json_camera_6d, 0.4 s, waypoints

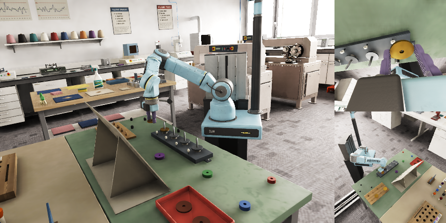R -67 44 1160, 8 95 29, -52 -21 83, 47. Base. Camera 481, -8 -95 -29
{"arm": {"position": [-0.067, 0.044, 1.160], "rotation": [-0.849, 0.219, -0.482, -0.523, -0.211, 0.826], "gripper": 0.047}, "base": [0.000, 0.000, 0.000]}

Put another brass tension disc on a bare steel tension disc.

{"arm": {"position": [0.040, 0.057, 1.100], "rotation": [-0.848, 0.221, -0.482, -0.524, -0.209, 0.826], "gripper": 0.037}, "base": [0.000, 0.000, 0.000]}
